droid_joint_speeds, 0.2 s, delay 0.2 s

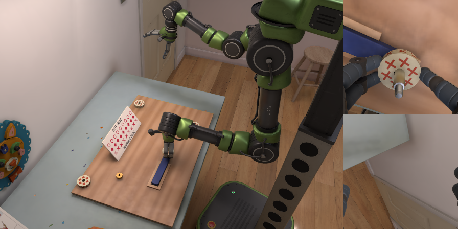R joints -5 38 71 0 -108 0, 768 -155 245, 65 6 -76, 75 8 65, 126, tips 0 -75 146, 12 74 147, -12 74 147. L joints 20 -16 113 38 -85 106, 381 259 61, -1 1 -100, 58 -81 -1, 44, tips 0 30 145, 12 -31 146, -12 -31 146. Torso joints 715. Base. Camera -113 984 1083, 41 -61 -68, -81 -58 3

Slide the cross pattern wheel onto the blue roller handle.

[0.00, 0.00, 0.00, 0.00, 0.00, 0.00, 0.00, 0.000, 0.000, 0.000, 0.000, 0.000, 0.000, 0.000, 0.000, 0.000, 0.00, 0.00, 0.00, 0.00, 0.00, 0.00, 0.60, 0.000, 0.036, 0.002, 0.000, -0.033, 0.001, 0.000, -0.033, 0.001, 0.000, 0.000, 0.000, 0.00]
